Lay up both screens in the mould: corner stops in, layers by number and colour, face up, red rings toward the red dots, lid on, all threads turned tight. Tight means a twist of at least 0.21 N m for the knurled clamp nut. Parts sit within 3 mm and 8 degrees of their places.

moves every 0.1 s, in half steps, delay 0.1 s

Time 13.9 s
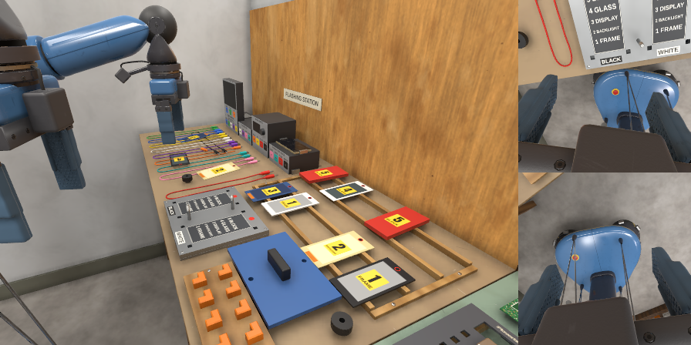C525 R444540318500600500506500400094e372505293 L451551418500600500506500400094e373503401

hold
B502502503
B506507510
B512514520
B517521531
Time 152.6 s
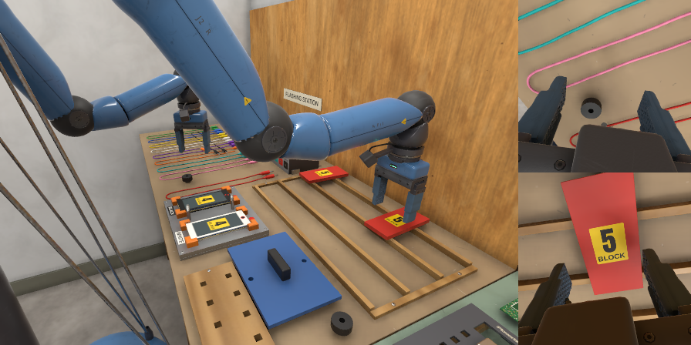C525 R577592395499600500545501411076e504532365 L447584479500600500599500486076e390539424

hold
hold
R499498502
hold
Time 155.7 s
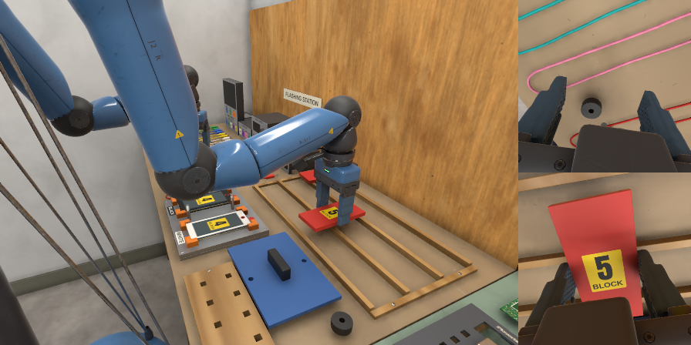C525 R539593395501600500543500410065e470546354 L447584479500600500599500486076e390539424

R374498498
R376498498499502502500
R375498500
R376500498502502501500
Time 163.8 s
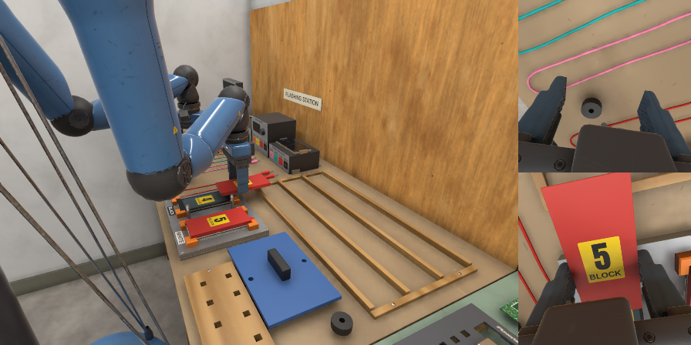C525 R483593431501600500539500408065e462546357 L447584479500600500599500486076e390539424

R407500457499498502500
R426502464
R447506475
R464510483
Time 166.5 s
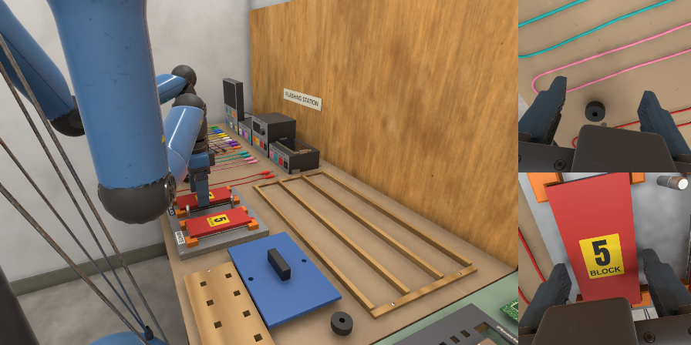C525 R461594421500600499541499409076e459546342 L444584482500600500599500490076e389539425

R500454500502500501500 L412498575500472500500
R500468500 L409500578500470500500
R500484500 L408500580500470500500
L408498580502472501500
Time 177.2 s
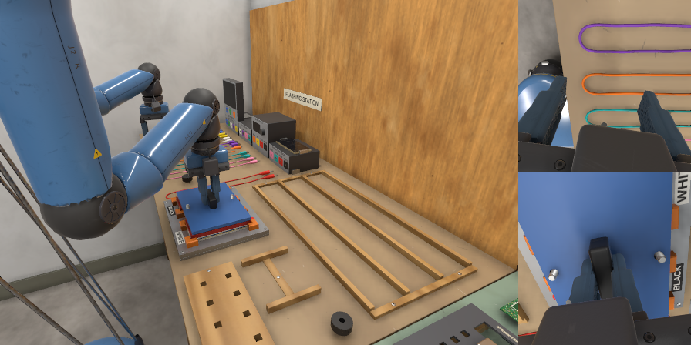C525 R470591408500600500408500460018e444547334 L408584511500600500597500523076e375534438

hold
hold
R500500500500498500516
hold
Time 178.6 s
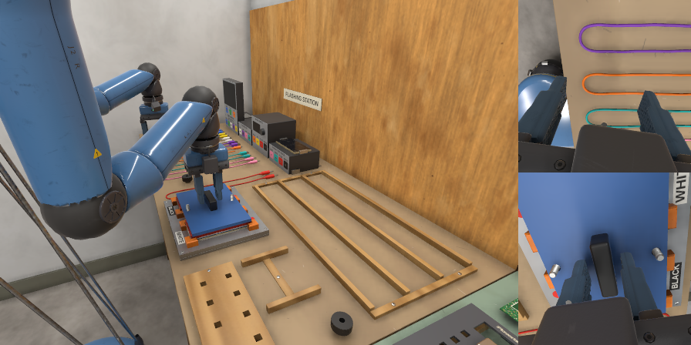C525 R470589408500600500409500459034e444546334 L408584511500600500597500523076e375534438

R478462545500456500500
R465494568498432499500
R460510579500420500500
R460514579500420500500
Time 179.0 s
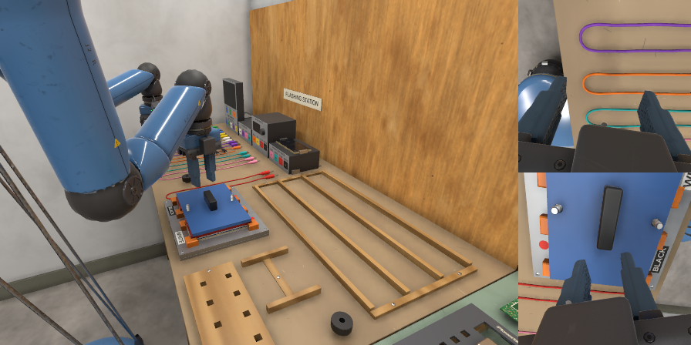C525 R464582420500600500433500426040e446546344 L408584511500600500597500523076e375534438

R459516576500420500500
R458516578502420501500
R460516579502420501500
R461516577502420501500
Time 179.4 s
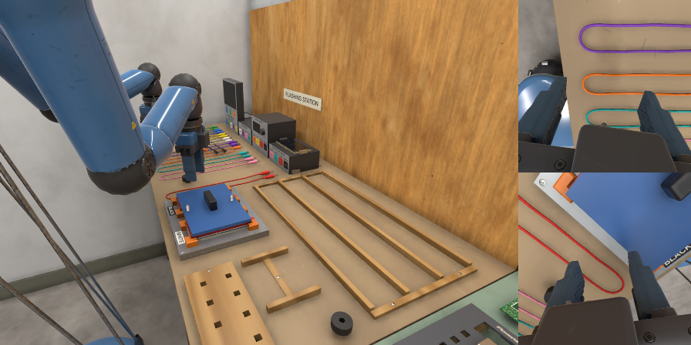C525 R455586437500600500488500401048e447543358 L408584511500600500597500523076e375534438

R461516577500420500500
R461516577500422500500
R463516572502426501500
R469516563502436501500
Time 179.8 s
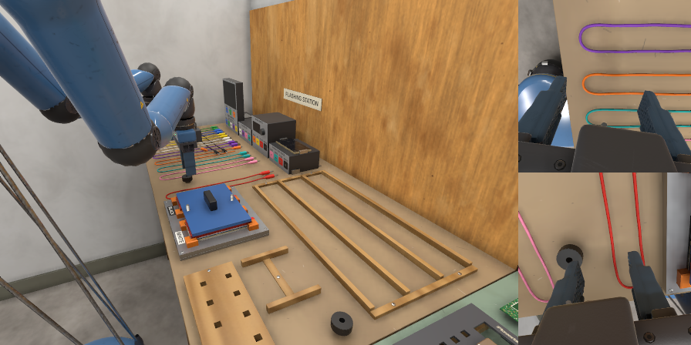C525 R447590455501600499546499411048e445537373 L408584511500600500597500523076e375534438

R479516543502456501500
R487514523502474501500
R495508507
R499500502500498500500
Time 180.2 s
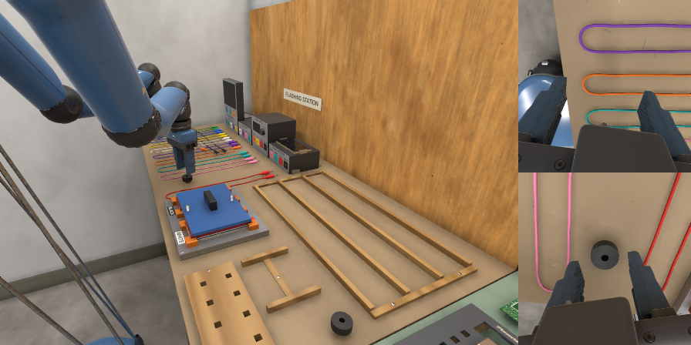C525 R442593463500600500571500429048e443532382 L408584511500600500597500523076e375534438

hold
hold
R501514498
R503528499
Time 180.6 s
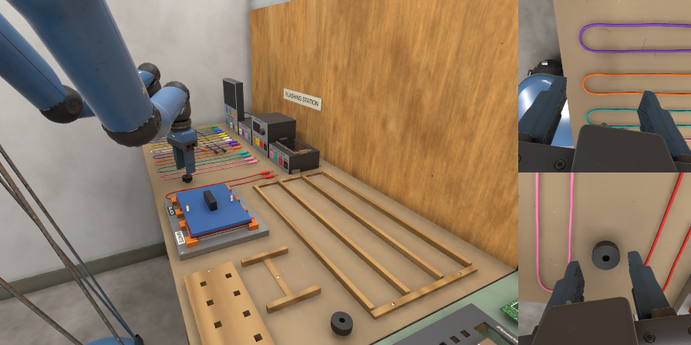C525 R442593463500600500571500429048e443532383 L408584511500600500597500523076e375534438

R503530499
R501522498
R501512498
hold
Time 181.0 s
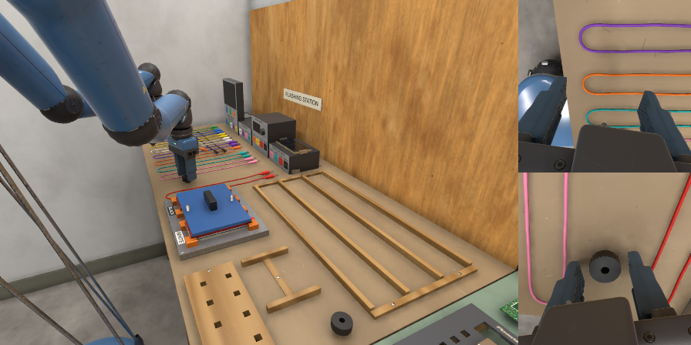C525 R443599463500600500571500429048e443532383 L408584511500600500597500523076e375534438

R500500500
R500500500500500500471
hold
hold
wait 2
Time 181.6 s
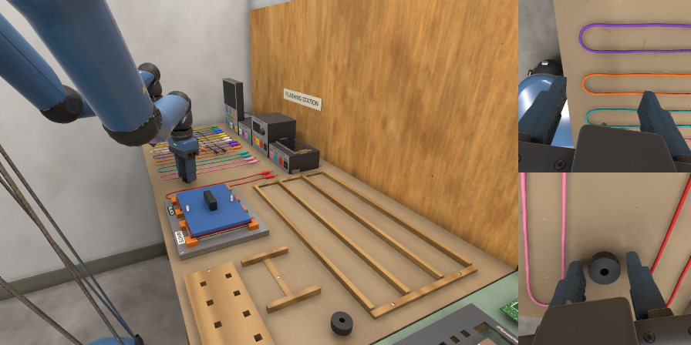C525 R443600463500600500571500429037e443532383 L408584511500600500597500523076e375534438

hold
hold
hold
R500490500
R501480498500496500500
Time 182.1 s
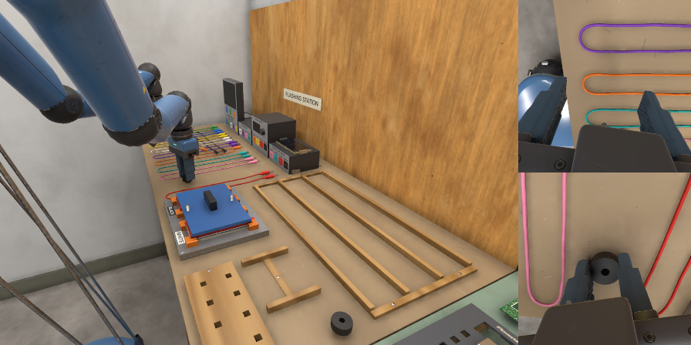C525 R443599463500600500571500429029e443532383 L408584511500600500597500523076e375534438

R503468482500476500500
R508458464500452500500
R513464451500430500500
R514476443500416500500
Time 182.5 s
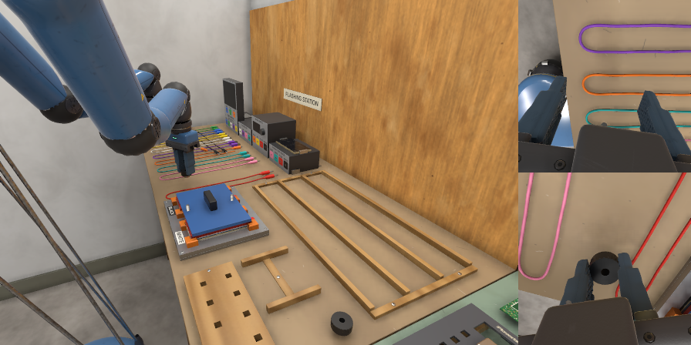C525 R444592458500600501586500450029e444535379 L408584511500600500597500523076e375534438

R513486439498412499500
R513490439498410499500
R515492439498410499500
R515490439500410500500
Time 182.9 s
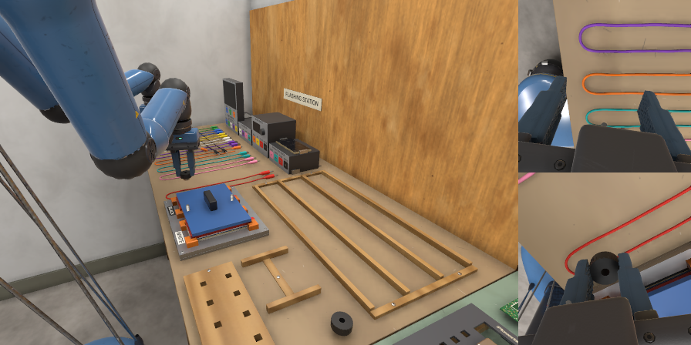C525 R447589444500600500599500515029e445540366 L408584511500600500597500523076e375534438

R515490439500410500500
R513490439498410499500
R515490439498410499500
R515492439500410500500
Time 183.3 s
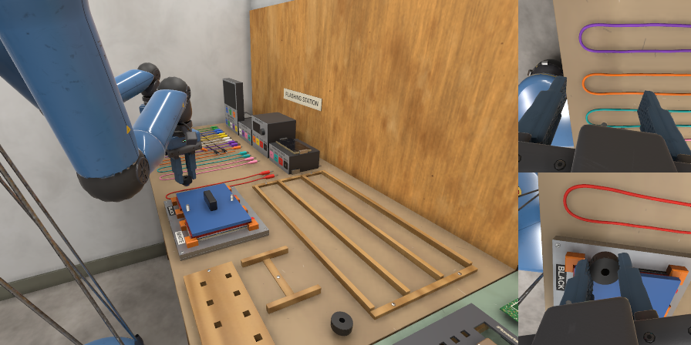C525 R450586431500600500567500574029e445544354 L408584511500600500597500523076e375534438

R513492439500410500500
R515490439501410498500
R515490439501410498500
R513492439498410499500
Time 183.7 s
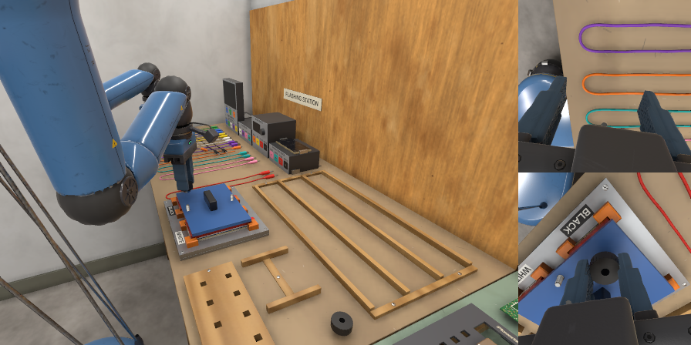C525 R454584417500600501504499600029e445546342 L408584511500600500597500523076e375534438

R515494441498412499500
R513496445500418500500
R510502459500438500500
R506506474498460499500
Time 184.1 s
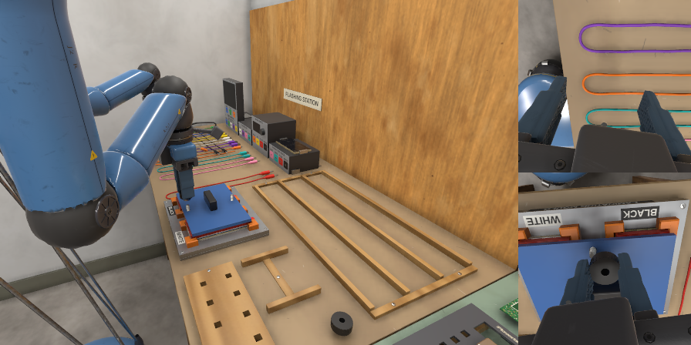C525 R457583405500600501444499583029e443546330 L408584511500600500597500523076e375534438

R503504488498480499500
hold
R500500500
hold
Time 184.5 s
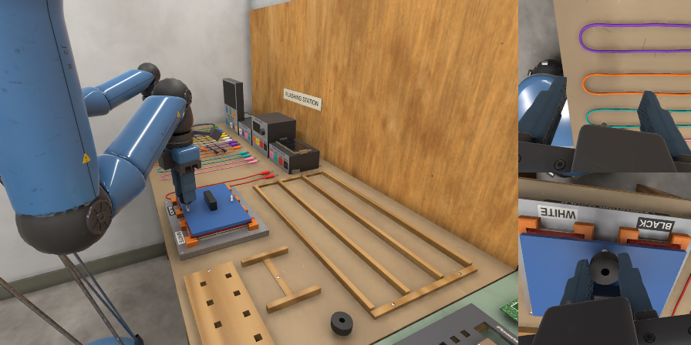C525 R457584402500600500434500575029e443546327 L408584511500600500597500523076e375534438

hold
R500504500
R500510500
R500512500
R498510499
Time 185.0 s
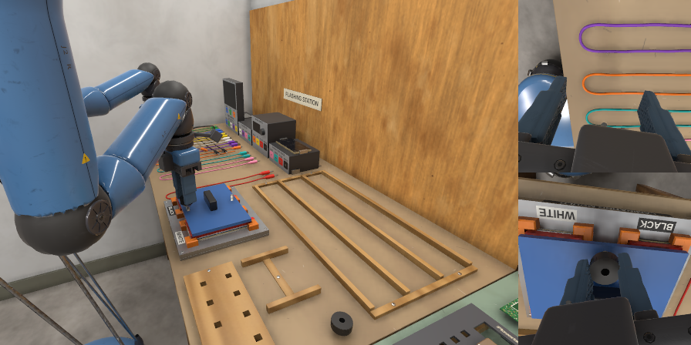C525 R457586402500600500434500575029e443546326 L408584511500600500597500523076e375534438

R498510499
R500510500
R500506500
hold
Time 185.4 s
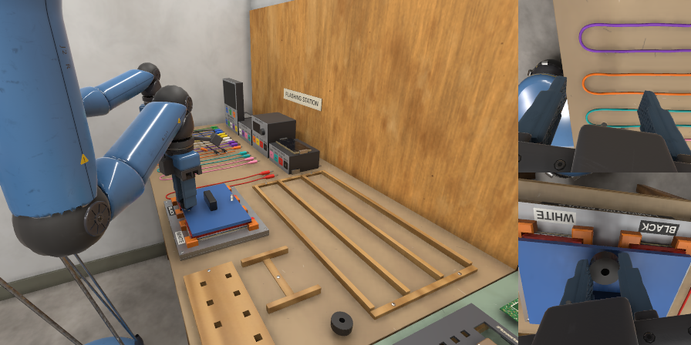C525 R457588402500600500434500575029e442546326 L408584511500600500597500523076e375534438

hold
R500504500500550500500
R500504500502600501500
R500504500500616500500
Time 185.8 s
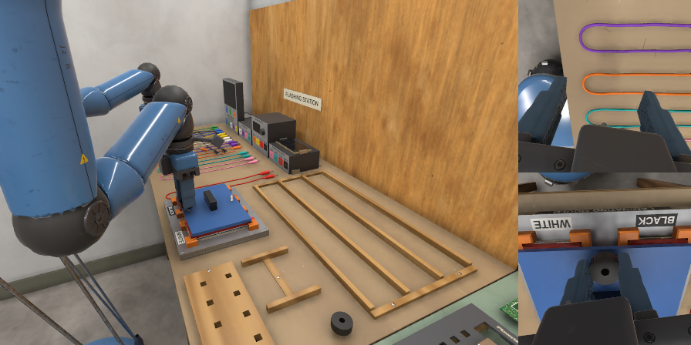C525 R457588402500600500455500590029e442546326 L408584511500600500597500523076e375534438

R500504500500618500500
R500504500500620500500
R500504500500620500500
R501504498500620500500
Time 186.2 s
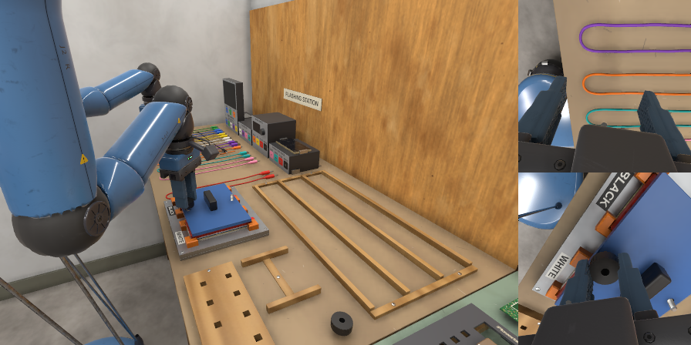C525 R457588402500600500542500591029e442546326 L408584511500600500597500523076e375534438

R501504498500620500500
R501504498500620500500
R501504498500618500500
R499504497500618500500
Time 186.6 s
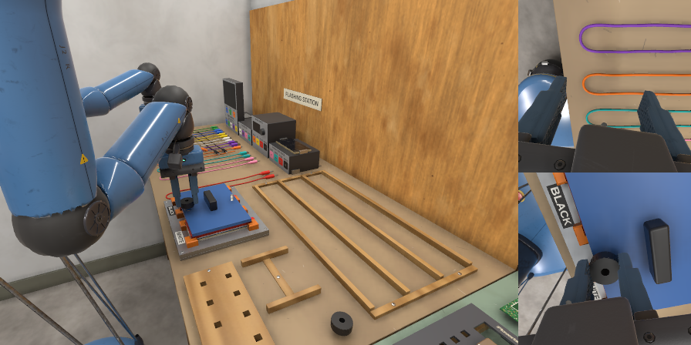C525 R457588403500600500597500524029e442546326 L408584511500600500597500523076e375534438

R499504497500620500500
R499504497500620500500
R499504497500620500500
R499504497500618500500
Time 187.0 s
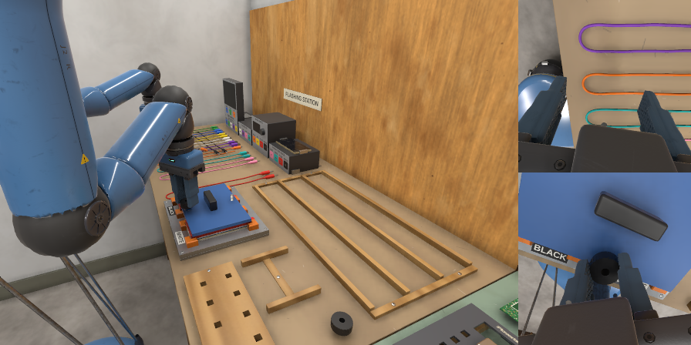C525 R457588403501600500579500439029e443546326 L408584511500600500597500523076e375534438

R498504499500618500500
R498504499502620501500
R498504499502620501500
R498504499500618500500
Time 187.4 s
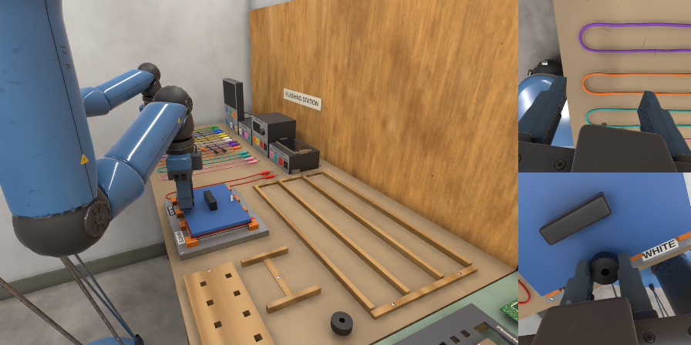C525 R458588402500600500501500400029e442546326 L408584511500600500597500523076e375534438

R498504499500620500500
R498504499502620501500
R498504499502618501500
R498504499500618500500
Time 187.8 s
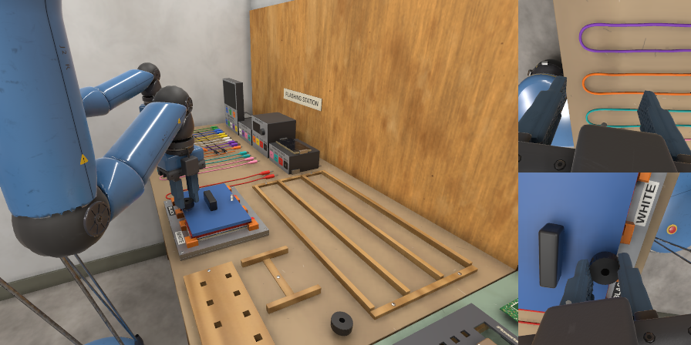C525 R457588402500600500423500437029e442546326 L408584511500600500597500523076e375534438

R497504501500610500510
R497504501502570501500
hold
R500502500500504500500
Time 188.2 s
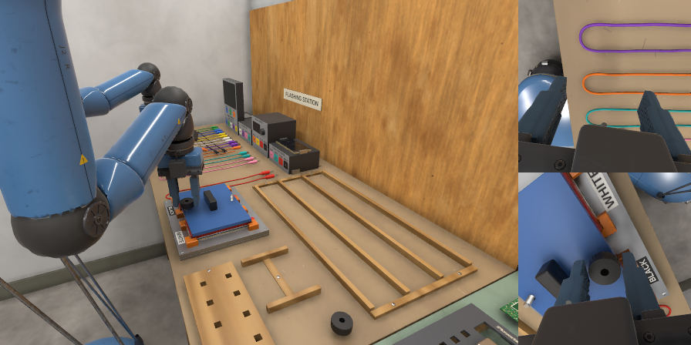C525 R457588402500600500400500494037e442546325 L408584511500600500597500523076e375534438

R500500500500492500500
R500498500500452500500
R500498500500406500500
R500500500500386500500
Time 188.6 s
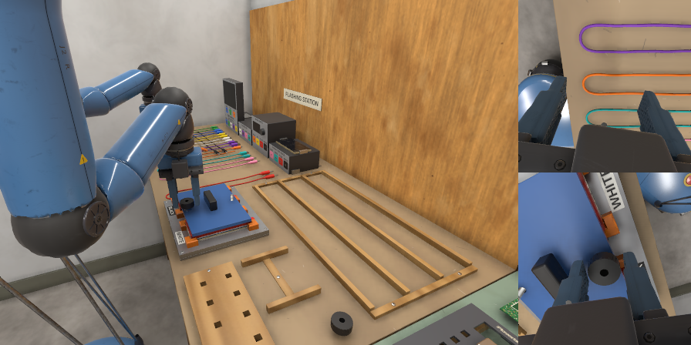C525 R457588402500600500405500470039e442546325 L408584511500600500597500523076e375534438

R500500500500382500500
R500500500500382500500
R500500500500382500500
R501502498500384500500
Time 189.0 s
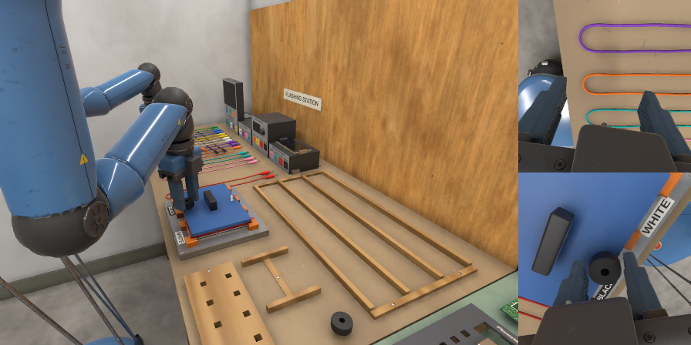C525 R457588402500600500464500407039e442546326 L408584511500600500597500523076e375534438

R501502498500384500500
R500502500500382500500
R500500500500382500500
R500500500500382500500
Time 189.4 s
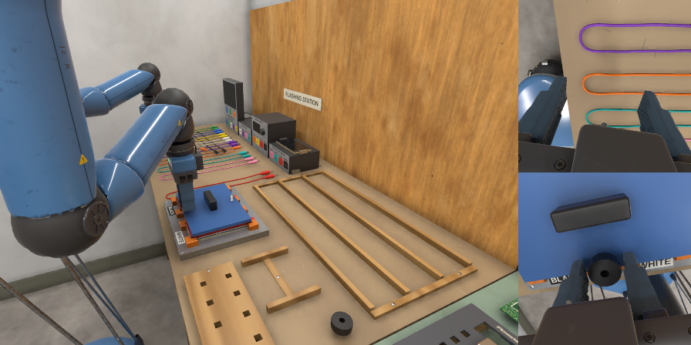C525 R457589402500600500550500413039e442546325 L408584511500600500597500523076e375534438

R500500500500382500500
R500502500500382500500
R500502500500384500500
R500502500500382500500
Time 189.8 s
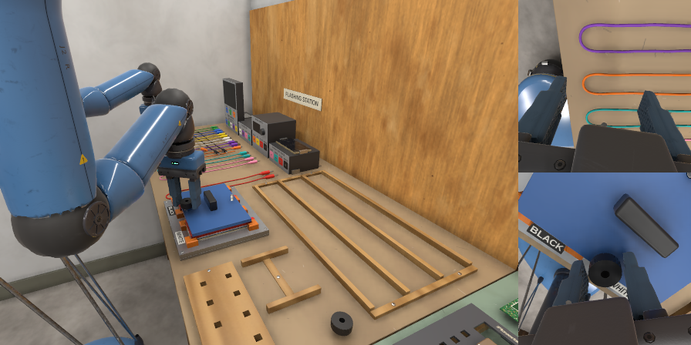C525 R457589402500600500599500485039e442546325 L408584511500600500597500523076e375534438

R500500500500382500500
R500500500500382500500
R500500500500382500500
R498502499500382500500
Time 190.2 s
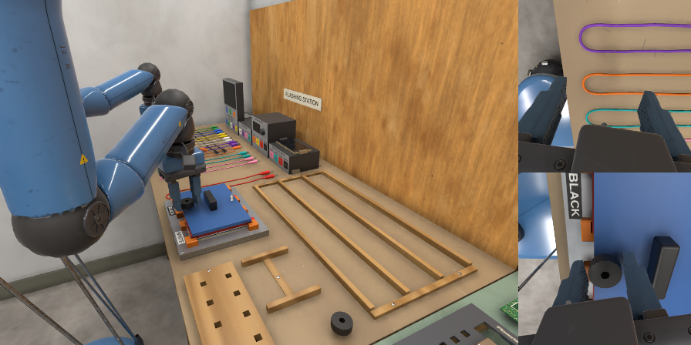C525 R457589402500600500580500560039e442546326 L408584511500600500597500523076e375534438

R498502499502384501500
R500502500502382501500
R500500500501382498500
R500500500501382498500
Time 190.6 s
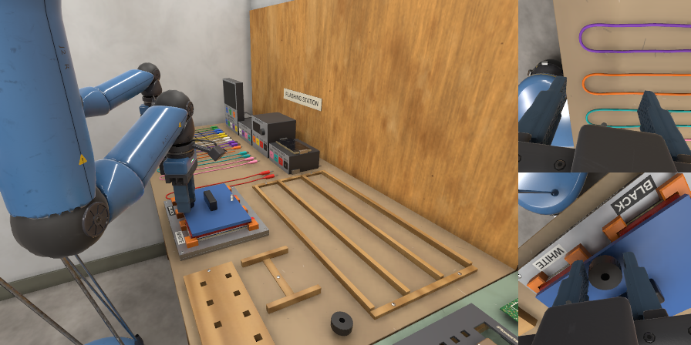C525 R457590402500600500492500600039e442546325 L408584511500600500597500523076e375534438

R501502498500390500500
R501502498500432500500
R500500500
hold
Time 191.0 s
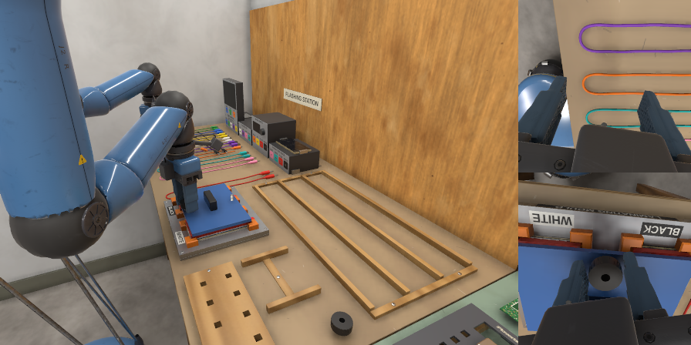C525 R457590402500600500435500576039e442546325 L408584511500600500597500523076e375534438

R500498500500500500500
hold
R500500500500500500480
hold
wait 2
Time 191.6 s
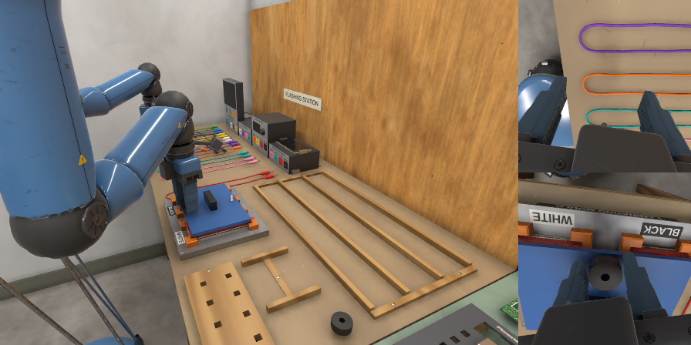C525 R457590402500600500434500575035e442546325 L408584511500600500597500523076e375534438

hold
hold
R500498500500508500500
R500498500500550500500
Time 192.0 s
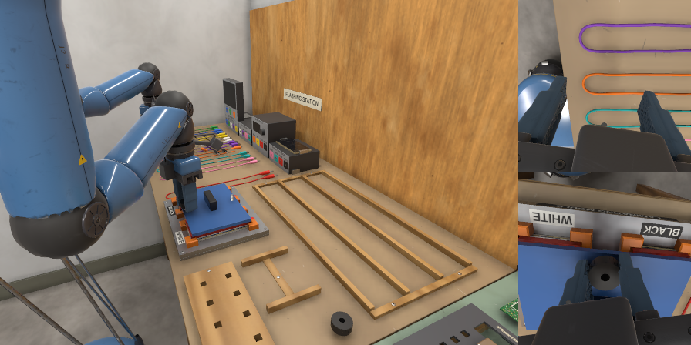C525 R457590402500600500435500576030e442546325 L408584511500600500597500523076e375534438

R500500500500594500500
R500500500500614500500
R500500500500618500500
R500500500500618500500
